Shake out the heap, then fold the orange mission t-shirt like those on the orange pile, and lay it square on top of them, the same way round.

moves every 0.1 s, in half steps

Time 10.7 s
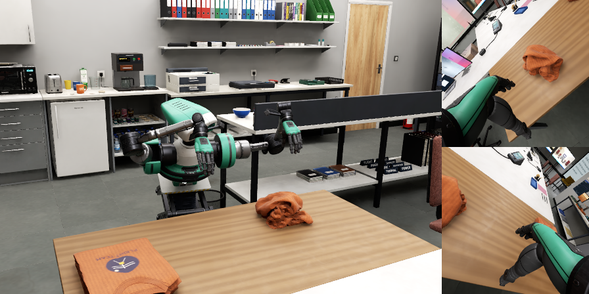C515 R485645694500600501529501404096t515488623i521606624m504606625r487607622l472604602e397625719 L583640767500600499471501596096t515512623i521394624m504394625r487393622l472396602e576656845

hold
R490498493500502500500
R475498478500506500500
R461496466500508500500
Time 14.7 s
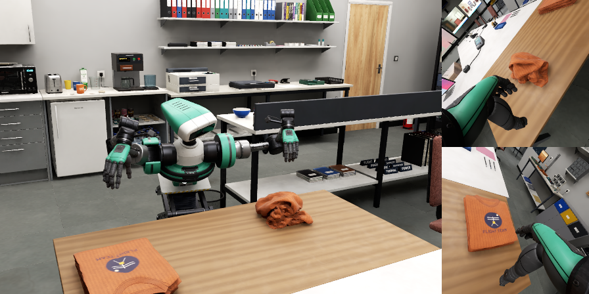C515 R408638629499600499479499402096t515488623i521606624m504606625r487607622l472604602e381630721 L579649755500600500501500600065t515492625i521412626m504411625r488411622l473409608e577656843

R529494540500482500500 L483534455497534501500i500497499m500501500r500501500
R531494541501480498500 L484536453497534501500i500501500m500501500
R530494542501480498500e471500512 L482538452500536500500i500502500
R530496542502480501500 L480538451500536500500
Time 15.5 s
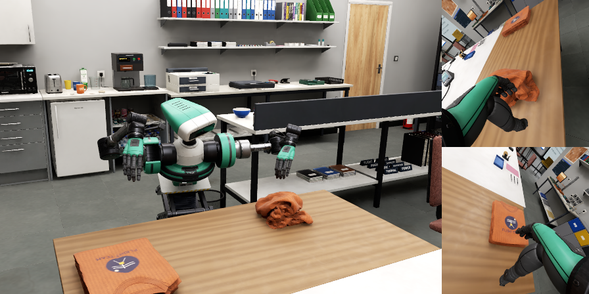C515 R420636646500600500507500400096t515488623i521606624m504606625r487607622l472604602e370631725 L571664736500600500549500587067t515494624i521412625m504412625r488411622l473410609e580654830

R527494539500482500500 L481534454498534499500
R527494539500482500500 L482534457498532499500
R526496536502484501500e496502503 L484532460500530500500e503488459
R524496532502484501500e493502505 L486530461500528500500e503484459
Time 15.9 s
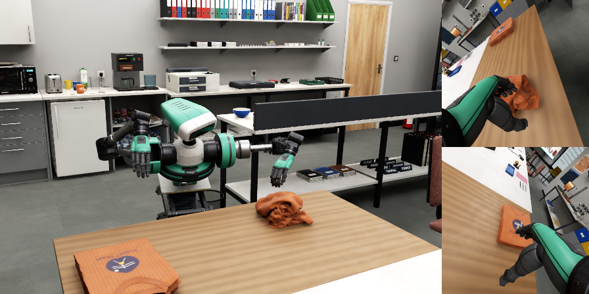C515 R426635653500600500518500402096t515488623i521606624m504606625r487607622l472604602e368632726 L568671727500600500567500574067t515494624i521412625m504412625r488411622l473410609e581653821

R521496529500486500500e493498505 L487524464498526499500
R519496528501488498500 L487524469500524500500
R518494527501488498500 L489520474500520500500
R514498521500490500500 L491520478500516500500
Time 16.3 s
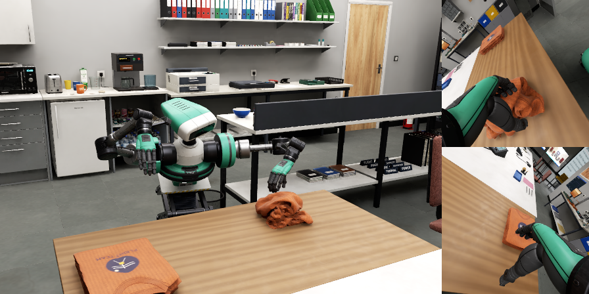C515 R430634659500600500527500404096t515488623i521606624m504606625r487607622l472604602e366632726 L565676720500600500578500563067t515494624i521412625m504412625r488411622l473410609e581651813

R509498514500494500500 L495524484500510500500
L497530492
L499538497
L499546497
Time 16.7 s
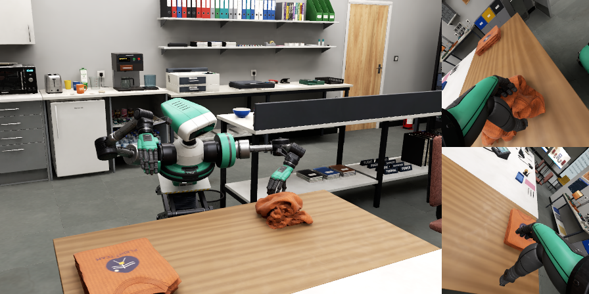C515 R430634660500600500529500404096t515488623i521606624m504606625r487607622l472604602e366632726 L565683718500600500580500560067t515494624i521412625m504412625r488411622l473410609e581651811

L497552496e502502505
L497556496e501498507
L500554496
L500552496
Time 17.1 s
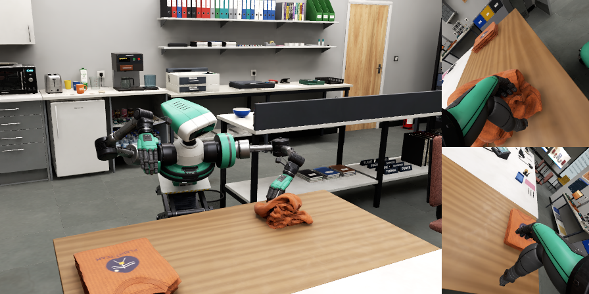C515 R430634660500600500529500404096t515488623i521606624m504606625r487607622l472604602e366632726 L565693717500600500580500560067t515494624i521412625m504412625r488411622l473410609e581652812

L499546497m500499500
L497538496
L500526500l499500500e500496500
hold
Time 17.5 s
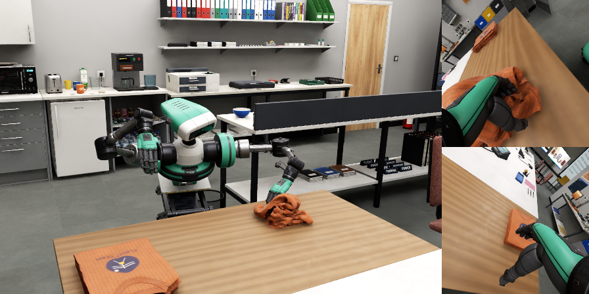C515 R430634660501600500529499404096t515488623i521606624m504606625r487607622l472604602e366632726 L564697717499600498580502560066t515494624i521412625m504414624r488412621l473410609e581652813

hold
Lm500497501
Lm500497502r500499501
Lm500496502
Li500499500
R505500496 Ll499499500
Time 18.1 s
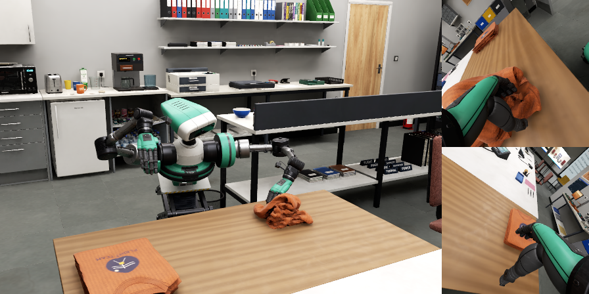C515 R430634660501600500528500404096t515488623i521606624m504606625r487607622l472604602e366632726 L564697717499600497580503560067t515494624i521412625m504413625r488412621l473410609e581652813

Lm500495502
R503500495 Lr500499501
R502500496 Ll499500500
hold
L500520500m500495501
Lm500494501r499499501
hold
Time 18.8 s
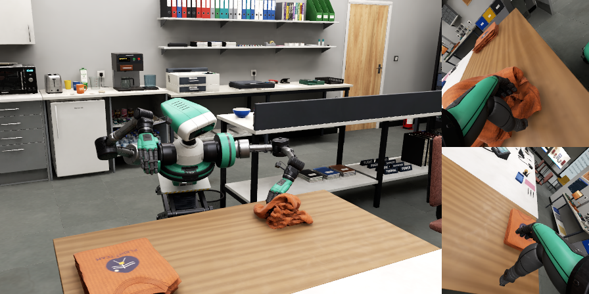C515 R430634660501600500529499404096t515488623i521606624m504606625r487607622l472604602e366632726 L564697717499600497580503560067t515494624i521412625m504413625r487412622l472410609e581652813

hold
Ll499500500
Lm500494502l499501500
Lm500493502r500498501
Ll499501500
Ll500502500
Lm500493501l500503501
Ll500503501
Ll500504501
hold
Ll501503501
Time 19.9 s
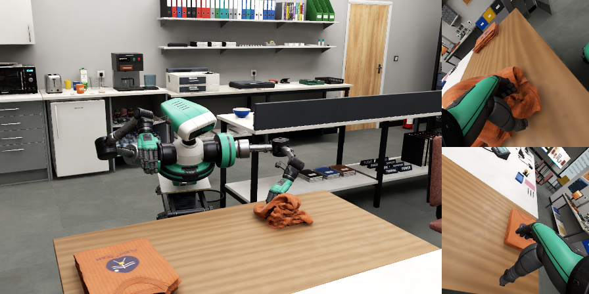C515 R430634660501600500529499404096t515488623i521606624m504606625r487607622l472604602e366632726 L564697717499600497580503560067t515494624i521412625m504412626r488411622l473415610e581652813

Ll501502501
Ll500499500
Lr500499500l499495499
Ll499494498
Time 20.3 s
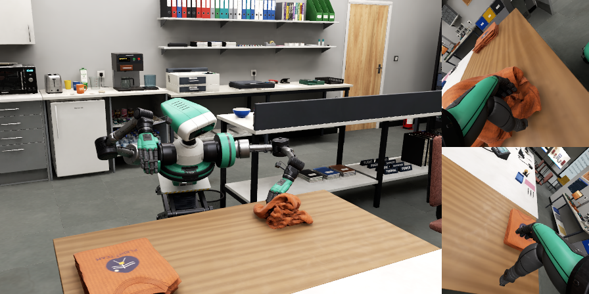C515 R430634660501600500529499404096t515488623i521606624m504606625r487607622l472604602e366632726 L564697717499600497580503560068t515494624i521411625m504412626r488411622l473414610e581652813

Ll499495499
Ll499497499
Lm500493500l499496499
hold
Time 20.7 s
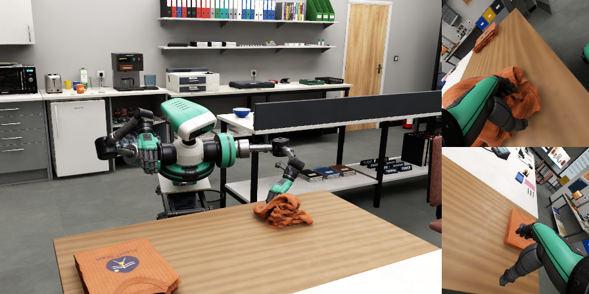C515 R430634660501600500528499404096t515488623i521606624m504606625r487607622l472604602e366632726 L564697717499600497580503561068t515494624i521411625m504412625r488411621l473410609e581652813

L500518500t500496500i500504500m500501501r500504500l500504500
L500514500t500491500i500510500m500509501r500510500l500510501
L500512500t500495500i500506500m500505501r500505500l499503500
Lt500496500i500505500m500505500r500505500l499500499
